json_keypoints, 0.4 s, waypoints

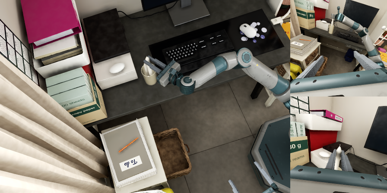R 791 -601 833, 52 -84 -14, -85 -53 0, 19. L 553 66 779, 9 -91 -42, -89 -26 37, 128. Camera 854 161 2130, 1 -40 -91, -95 28 -13
{"right": {"points": [728.2, -499.6, 849.9, 807.6, -590.2, 833.1, 774.1, -611.0, 833.0]}, "left": {"points": [542.3, 174.8, 829.0, 487.0, 47.1, 806.6, 618.9, 85.4, 751.6]}}

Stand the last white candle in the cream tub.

{"right": {"points": [727.9, -499.0, 774.0, 798.8, -594.8, 756.8, 781.8, -605.3, 756.8]}, "left": {"points": [542.2, 174.8, 828.9, 486.9, 47.0, 806.5, 618.9, 85.3, 751.7]}}
